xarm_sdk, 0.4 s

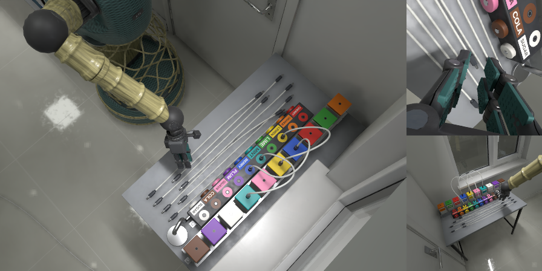R 773 -331 144, 39 -22 -90, 54 -73 41, 22. Base. Camera 1115 -548 1630, -23 22 -95, 74 67 -2
arm.set_servo_cartesian([773.0, -330.8, 143.5, 155.1, -9.5, 41.1])
arm.set_gripper_position(169)
base.move(0.0, 0.0, 0.0)

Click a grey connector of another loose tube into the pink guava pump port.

arm.set_servo_cartesian([750.2, -402.1, 122.9, 166.0, -3.2, 58.5])
base.move(-0.1, 0.0, 0.0)
